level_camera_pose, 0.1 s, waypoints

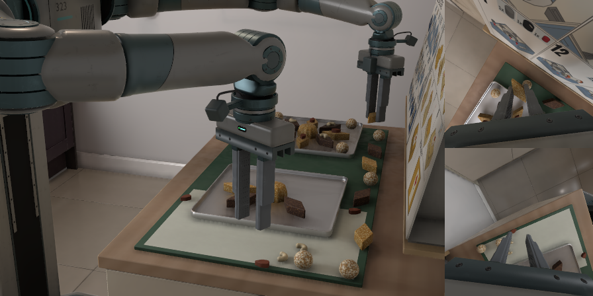R 50 423 854, 1 100 0, -64 0 77, 38. L 408 449 1504, 0 100 0, 43 0 -90, 29. Base. Camera 518, 0 34 94, 100 0 0
R512606463501600500436500577038 L602612626500600500543500410029 B500500500

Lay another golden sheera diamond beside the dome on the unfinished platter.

R512606463500600500437500577038 L594612612500600500529500404027 B499500500
